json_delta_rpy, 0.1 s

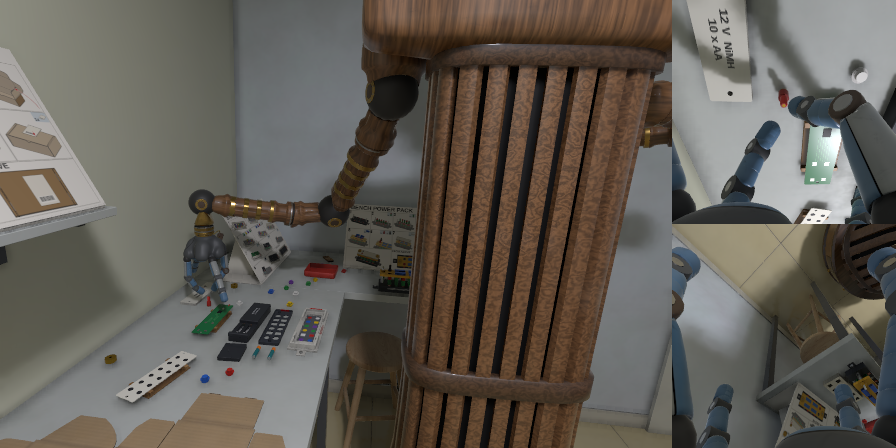R 428 -348 288, 0 0 -100, 0 100 0, 195, tips 0 -110 179, 109 0 179, 0 109 179, -109 0 179. L 212 788 67, 0 -2 -100, 68 -73 1, 20, tips 0 20 179, 145 0 158, 0 -19 179, -146 0 158. Base. Camera -856 294 553, 97 7 -23, 9 -100 4

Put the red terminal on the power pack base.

{"right": {"position": {"x": 0.4, "y": -0.2, "z": -0.2}}, "left": {"position": {"x": 0.0, "y": -0.2, "z": -1.2}}}
